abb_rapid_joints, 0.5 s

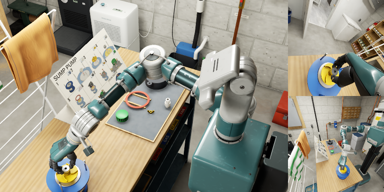R joints 93 17 -106 91 70 -43 37, 565 124 149, 0 -1 -100, 68 74 -1, 19, tips 14 30 124, 25 64 126, 6 64 125, -10 43 56, -22 41 51. Torso joints 757. Base. Camera -15 619 1194, 33 -64 -70, -89 -45 -1
MoveAbsJ [93.0,17.5,-106.0,90.9,70.1,-43.3,37.2], vmax, fine, tool0;
g_MoveTo 19.4;
Set_thumb [13.7,29.9,124.0];
Set_index [24.7,64.4,125.6];
Set_middle [5.8,64.2,125.0];
Set_ring [-10.4,43.0,56.2];
Set_little [-21.9,41.4,50.8];
Set_torso [756.9];
Set_base [0.0,0.0,0.0];

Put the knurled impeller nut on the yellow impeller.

MoveAbsJ [90.1,4.5,-102.2,88.0,53.5,-84.2,101.4], vmax, fine, tool0;
g_MoveTo 4.6;
Set_thumb [17.6,45.9,119.0];
Set_index [22.9,55.6,123.2];
Set_middle [5.6,55.9,121.8];
Set_ring [-10.7,42.5,55.8];
Set_little [-21.5,41.4,50.7];
Set_base [-0.1,-0.3,0.0];
